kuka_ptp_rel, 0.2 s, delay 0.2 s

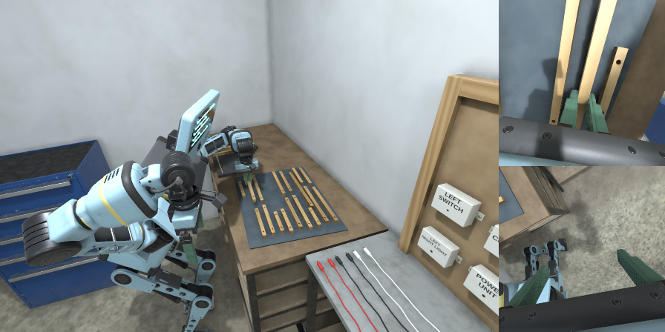R joints 66 138 1 110 144 -105 15, 272 -418 283, 0 0 -100, 0 -100 0, 110. L joints 130 49 -78 127 102 -101 -3, 408 194 41, 0 0 -100, -99 -13 0, 14. Torso joints 274. Base. Camera 429 -890 759, -1 87 -50, 100 -4 -8

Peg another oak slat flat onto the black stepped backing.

R: PTP_REL {A1 0.02, A2 -0.06, A3 -0.07, A4 0.03, A5 -0.06, A6 0.02, A7 -0.01}
L: PTP_REL {A1 1.34, A2 5.35, A3 -0.84, A4 0.40, A5 0.63, A6 -0.32, A7 2.93}
L: GRIP(0.0)
